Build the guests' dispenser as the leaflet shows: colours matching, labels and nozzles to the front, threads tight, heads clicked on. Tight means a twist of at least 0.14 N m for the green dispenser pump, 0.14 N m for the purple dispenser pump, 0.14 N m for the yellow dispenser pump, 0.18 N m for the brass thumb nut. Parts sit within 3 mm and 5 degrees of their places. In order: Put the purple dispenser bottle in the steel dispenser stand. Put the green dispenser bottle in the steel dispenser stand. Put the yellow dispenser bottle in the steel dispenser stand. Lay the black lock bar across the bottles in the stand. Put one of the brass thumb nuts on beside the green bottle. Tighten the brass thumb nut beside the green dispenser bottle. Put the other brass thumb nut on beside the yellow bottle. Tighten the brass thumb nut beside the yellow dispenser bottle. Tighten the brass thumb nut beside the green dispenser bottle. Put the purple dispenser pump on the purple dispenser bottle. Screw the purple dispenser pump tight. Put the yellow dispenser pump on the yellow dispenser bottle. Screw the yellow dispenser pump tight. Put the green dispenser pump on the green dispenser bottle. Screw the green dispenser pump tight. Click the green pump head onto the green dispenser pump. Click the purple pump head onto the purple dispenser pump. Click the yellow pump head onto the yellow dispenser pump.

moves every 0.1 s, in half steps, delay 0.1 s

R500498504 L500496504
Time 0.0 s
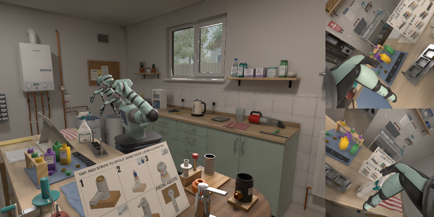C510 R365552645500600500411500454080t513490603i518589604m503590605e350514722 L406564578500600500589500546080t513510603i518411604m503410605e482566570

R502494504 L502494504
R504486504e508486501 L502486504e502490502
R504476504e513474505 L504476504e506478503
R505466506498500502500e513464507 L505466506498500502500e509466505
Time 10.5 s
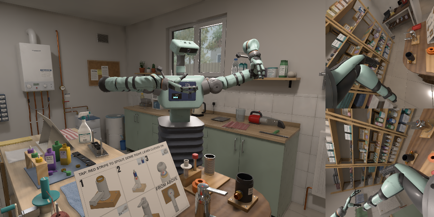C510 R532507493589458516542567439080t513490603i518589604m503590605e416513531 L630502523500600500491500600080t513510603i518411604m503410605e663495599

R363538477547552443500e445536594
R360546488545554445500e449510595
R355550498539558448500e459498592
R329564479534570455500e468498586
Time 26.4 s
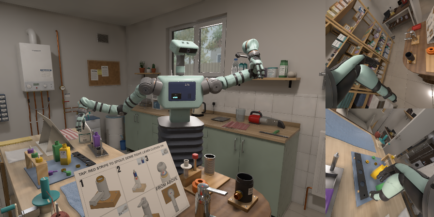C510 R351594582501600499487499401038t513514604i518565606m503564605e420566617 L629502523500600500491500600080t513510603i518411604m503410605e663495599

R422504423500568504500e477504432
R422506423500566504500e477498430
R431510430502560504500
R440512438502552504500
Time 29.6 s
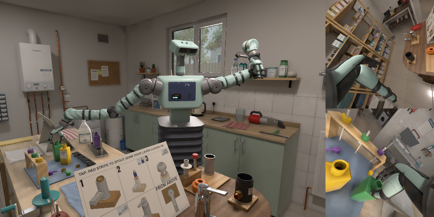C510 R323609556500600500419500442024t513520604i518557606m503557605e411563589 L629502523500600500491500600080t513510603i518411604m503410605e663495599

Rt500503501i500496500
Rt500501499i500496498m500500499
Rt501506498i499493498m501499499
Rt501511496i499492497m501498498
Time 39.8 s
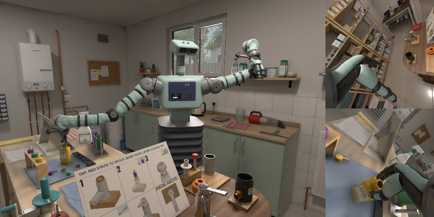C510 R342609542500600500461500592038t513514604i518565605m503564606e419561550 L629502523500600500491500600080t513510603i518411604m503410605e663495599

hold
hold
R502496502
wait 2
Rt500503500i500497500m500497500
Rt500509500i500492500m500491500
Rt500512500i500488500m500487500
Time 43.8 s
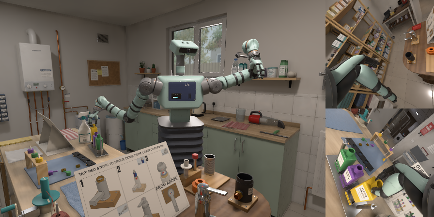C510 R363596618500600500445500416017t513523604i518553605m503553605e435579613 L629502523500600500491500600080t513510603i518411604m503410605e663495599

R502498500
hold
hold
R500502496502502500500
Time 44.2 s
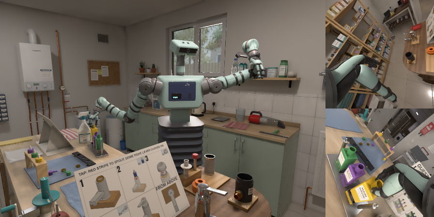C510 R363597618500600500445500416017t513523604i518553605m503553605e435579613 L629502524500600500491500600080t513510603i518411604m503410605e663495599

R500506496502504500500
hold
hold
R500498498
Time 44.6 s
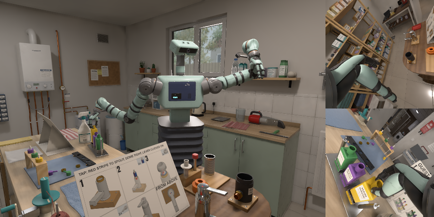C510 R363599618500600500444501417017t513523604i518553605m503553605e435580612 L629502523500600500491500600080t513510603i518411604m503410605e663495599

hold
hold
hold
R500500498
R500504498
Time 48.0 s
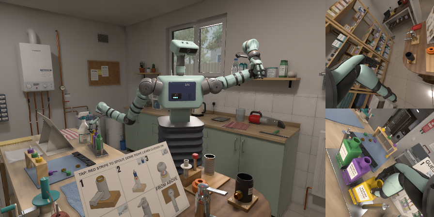C510 R363608617500600500444501417021t513521605i518555605m503555606e436582609 L629502523500600500491500600080t513510603i518411604m503410605e663495599

Rt500490500i500511500m500512500
Rt500488500i500513500m500514500
Ri500510500
Rm501505499
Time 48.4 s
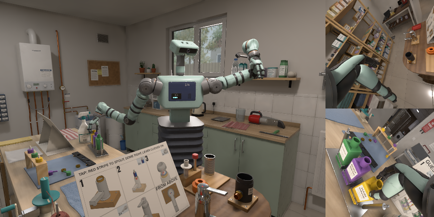C510 R363608617500600500444501417040t513513605i518565605m503566606e436582609 L629502523500600500491500600080t513510603i518411604m503410605e663495599

hold
hold
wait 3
R500494498
R500478498
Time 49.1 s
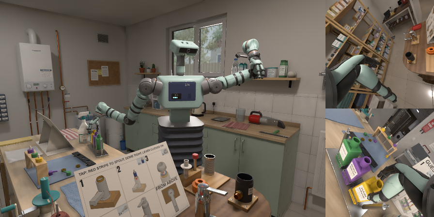C510 R363608617500600500444501417050t513508605i518570605m504571605e436582609 L629502523500600500491500600080t513510603i518411604m503410605e663495599

R501460494500502500500
R501446474e496498498
R501442450500504500500e497502486
R500470420500506500500e504514461
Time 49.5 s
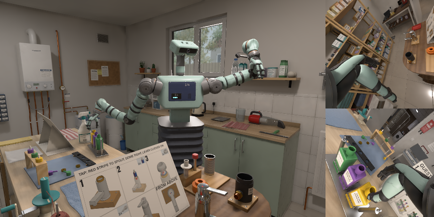C510 R363599614500600501443501418050t513508605i518570605m504571605e436581609 L629502524500600500491500600080t513510603i518411604m503410605e663495599

R502506397500508500500e511524433
R501528389500508500500e518526420
R501538391498508500500e522522421
R502544395498506500500e527518425
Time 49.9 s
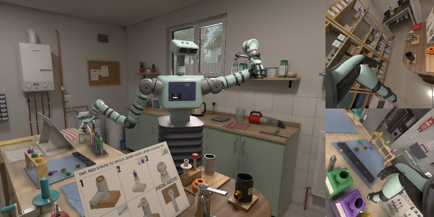C510 R363601592500600501438501422050t513508605i518570605m504571605e438586596 L629502523500600500491500600080t513510603i518411604m503410605e663495599

R502546397500506500500e529514431
R502550399500508500500e530510439
R501552403500508500500e531508447
R502552417500506502500e526506459
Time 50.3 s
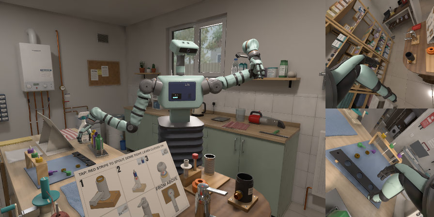C510 R364614566501600501433501426050t513508605i518570605m504571605e446589578 L629502523500600500491500600080t513510603i518411604m503410605e663495599

R502552434498504502500e523504472
R502544458
R500532480500502500500
R499518494
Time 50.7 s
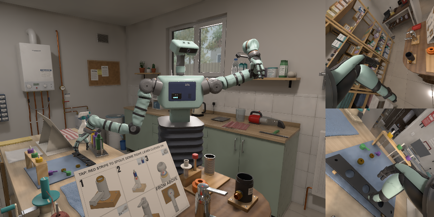C510 R364623556500600500431500427050t513508605i518570605m504571605e449589574 L629502523500600500491500600080t513510603i518411604m503410605e663495599

hold
hold
hold
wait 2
R500498502
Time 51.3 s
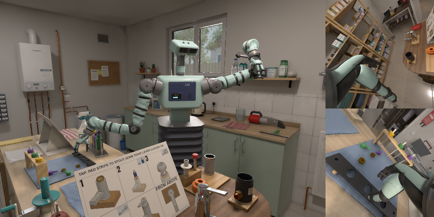C510 R364625556500600500431500428050t513508605i518570605m504571605e450590574 L629502523500600500491500600080t513510603i518411604m503410605e663495599

hold
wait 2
R500518500
R500538500
R500540500
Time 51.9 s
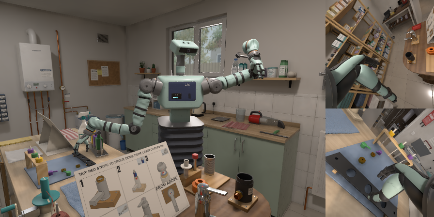C510 R364626556500600500431500428050t513508605i518570605m504571605e450590575 L629502523500600500491500600080t513510603i518411604m503410605e663495599

R500536500
R500526500
R500516500
R500506500
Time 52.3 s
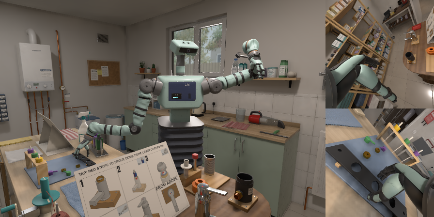C510 R364635556500600500431500428050t513508605i518570605m504571605e450590577 L629502523500600500491500600080t513510603i518411604m503410605e663495599

hold
hold
Rt500506500i500494500m500495500
Rt500512500i500489500m500489500
Rt500512500i500488500m500488500
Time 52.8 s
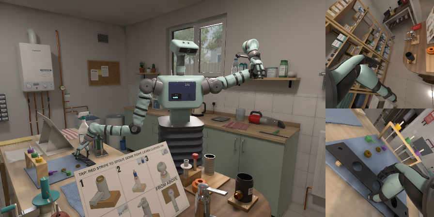C510 R364636556500600500431500428048t513509605i518569605m504570605e450590577 L629502523500600500491500600080t513510603i518411604m503410605e663495599

Rt500503500i500499500m500501500
Rt500510498i500496499m500501499
Rt501519496i499492498m500499499
Rt501520495i499488497m500495498
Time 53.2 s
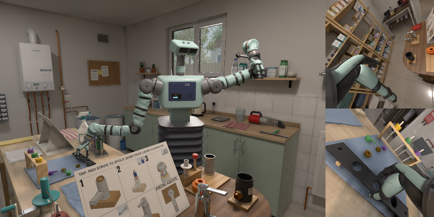C510 R364636556500600500431500428039t513513605i518565606m504566605e450590577 L629502523500600500491500600080t513510603i518411604m503410605e663495599

Rt502520495i499484496m500491498
R500490500
R500472502e501500490
R501446508t502521495i500485497m500493499
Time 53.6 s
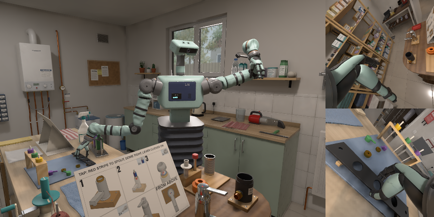C510 R364635556500600500431500428037t513515604i517564605m504565605e450590577 L629502523500600500491500600080t513510603i518411604m503410605e663495599

R504420518500502500500
R506408538500506500500
R510408561500510500500e493498507
R514416579500512500500e491498513
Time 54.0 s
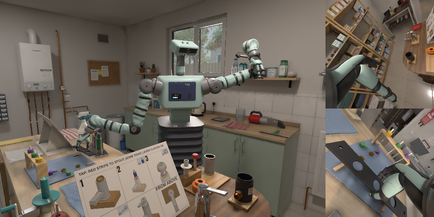C510 R365620561500600500429500429037t513515604i518564605m504564605e450590576 L629502523500600500491500600080t513510603i518411604m503410605e663495599

R517426593500512498500e488498525
R518436601500514498500e485498536
R518444607500516498500e486498544
R518458603500514498500e489498547
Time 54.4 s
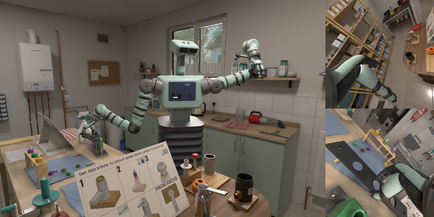C510 R368604581499600500423499437037t513515604i518564605m504564605e448590581 L629502523500600500491500600080t513510603i518411604m503410605e663495599

R515472595500514500500e493498547
R511490571502510500500e500500536
R508512539502506498500e508502517
R504518516
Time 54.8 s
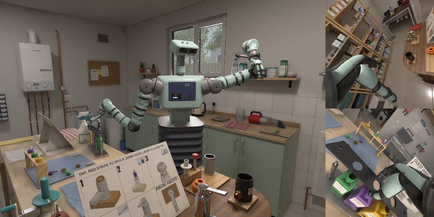C510 R372598601499600500417499445037t513515604i518564605m504564605e447590591 L629502523500600500491500600080t513510603i518411604m503410605e663495599

R500508504
hold
hold
hold
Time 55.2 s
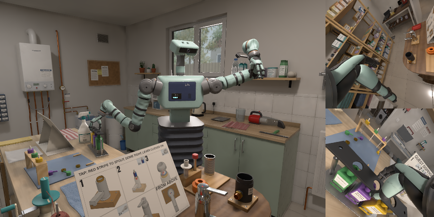C510 R372601603500600500416500446037t513515604i518564605m504564605e448590592 L629502523500600500491500600080t513510603i518411604m503410605e663495599

R504502500497500512500
R506506501494500523500
R508506503490502523500
R508506503488502521500
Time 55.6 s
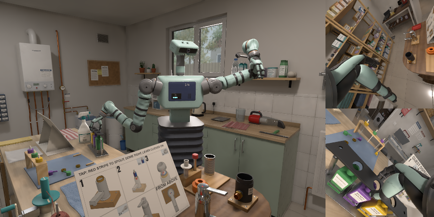C510 R372602603492600498416492446037t513515604i518564605m504564605e452591590 L629502523500600500491500600080t513510603i518411604m503410605e663495599

R504508500493500513500
R500508498
R496504496
R492500497
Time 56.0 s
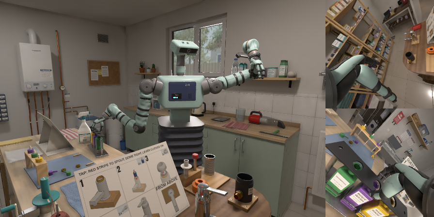C510 R373604603482598492417481447037t513515604i518564605m504564605e457592589 L630502523500600500491500600080t513510603i518411604m503410605e663495599

R491498495505500493500e485496495
R493500495509500485500e478494498
R495500494512500481500
R496502498514500481500
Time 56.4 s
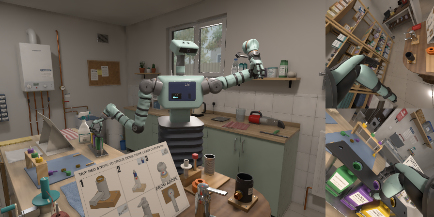C510 R372604603487599495417487446037t513515604i518564605m504564605e454592588 L629502523500600500491500600080t513510603i518411604m503410605e663495599

R500502500509500485500
R502502500503500492500
hold
hold
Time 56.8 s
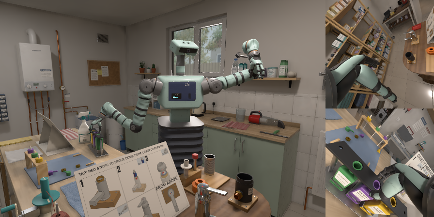C510 R372605603498600502416500446037t513515604i518564605m504564605e451591590 L629502523500600500491500600080t513510603i518411604m503410605e663495599

hold
R500506498502500502500
R500516498
R500518500
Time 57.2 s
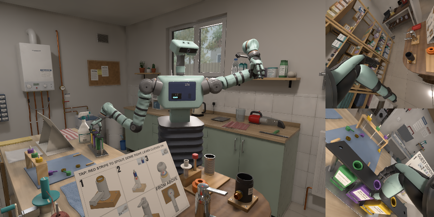C510 R372606603498600503416500446037t513515604i518564605m504564605e451591589 L629502523500600500491500600080t513510603i518411604m503410605e663495599

R500516500
R500510498
hold
hold
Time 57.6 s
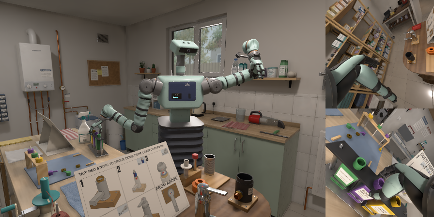C510 R372610603498600503416500446036t513515604i518564605m504564605e453591589 L629502523500600500491500600080t513510603i518411604m503410605e663495599

hold
Rt501516497i499489499m500495499
Rt500505500i500496500m500498500
Rt500499500i500501500m500501500
Rt500499500m500501500
Rt500499500i500502500m500502500
Rt500498500i500502500m500503500
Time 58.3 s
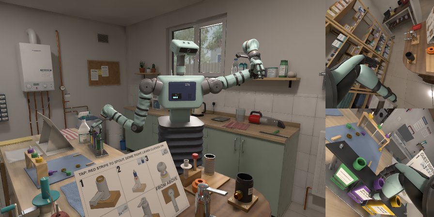C510 R372610603498600503416500446040t513513605i518565605m504566605e453591589 L629502523500600500491500600080t513510603i518411604m503410605e663495599

Rt500494500i500506500m500506500
Rt500492500i500508500m500507500
Rt500494500i500506500m500504500
Rt500498500i500502500
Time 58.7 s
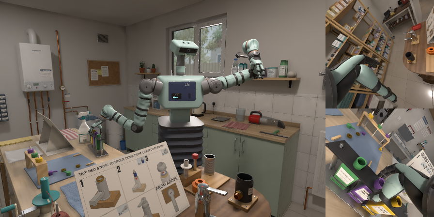C510 R372610603498600503416500446053t513507605i518572605m504572605e453591589 L629502523500600500491500600080t513510603i518411604m503410605e663495599

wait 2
R500494500
R500478500e490498497
R498460496e483496496
R496444478e477494490
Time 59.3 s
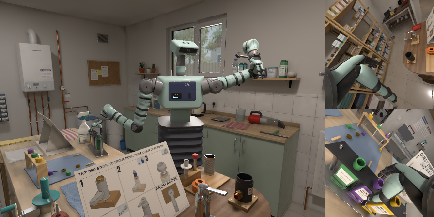C510 R372608603498600503416500446054t513506605i518573605m503572605e452591589 L629502523500600500491500600080t513510603i518411604m503410605e663495599

R496436454e474492480
R493462424498498498500e486496459
R492496398e505500443
R491518390498498500500e516502442
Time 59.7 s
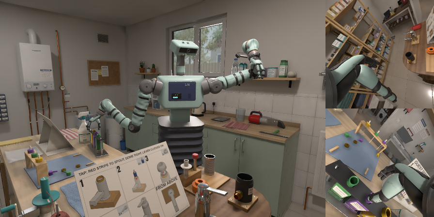C510 R371598593498600503416500445054t513506605i518573605m503572605e448590584 L629502524500600500491500600080t513510603i518411604m503410605e663495599

R491528390498496500500e523500448
R491534392
R492538394498498498500
R492542396498498498500
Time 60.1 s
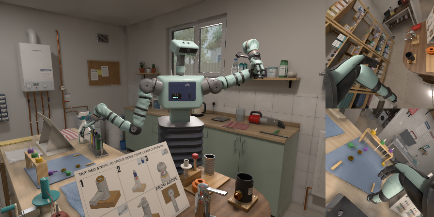C510 R370604569499600502417500444054t513506605i518573605m503572605e452590572 L629502523500600500491500600080t513510603i518411604m503410605e663495599

R490544398498498500500
R492546398498498500500
R493550404498498500500
R494550416498496500500
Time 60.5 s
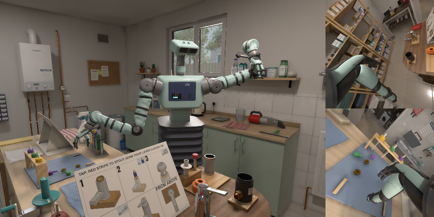C510 R368614546500600501418501443054t513506605i518573605m503572605e455589565 L629502523500600500491500600080t513510603i518411604m503410605e663495599

R496548434
R496540458e501498488
R498530480
R499518494
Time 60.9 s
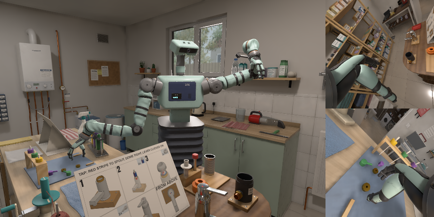C510 R367624530500600500419501441054t513506605i518573605m503572605e455588561 L629502523500600500491500600080t513510603i518411604m503410605e663495599

hold
hold
hold
hold
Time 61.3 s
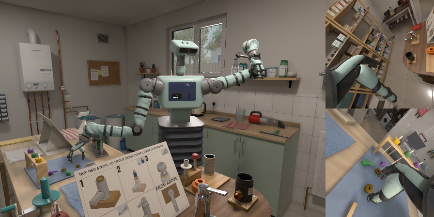C510 R367627530500600500419500441054t513506605i518573605m503572605e455588562 L629502523500600500491500600080t513510603i518411604m503410605e663495599

R500516500t500502500i500497500m500497500
R500534500t500505500i500495500m500495500
R498536502i500495500m500495500
R498530502t500504500i500495500m500495500
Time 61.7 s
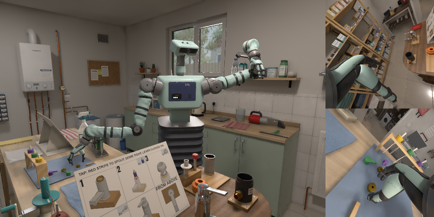C510 R367632530500600500419500441048t513508605i518570605m504569605e455588563 L629502523500600500491500600080t513510603i518411604m503410605e663495599

R500522500t500504500i500496500
R500514500t500502500i500498500m500499500
Rt500509499i500494499m500497499
Rt500501500i500499500m500499500
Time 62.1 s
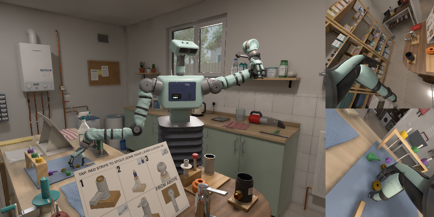C510 R367637530500600500419500441041t513512605i518565605m504566605e454589564 L629502523500600500491500600080t513510603i518411604m503410605e663495599

R500498500
hold
Rt500503500i500497500m500498500
Rt500509500i500491500m500492500
Rt500512500i500488500m500488500
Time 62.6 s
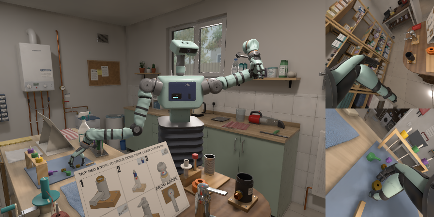C510 R367637529500600500419500441035t513515605i518563605m504564605e454589565 L629502523500600500491500600080t513510603i518411604m503410605e663495599

Rt500511500i500490500m500488500
Rt500504499i500497499m500499499
Rt501508497i500496498m500500498
R500496502t501510497i499495498
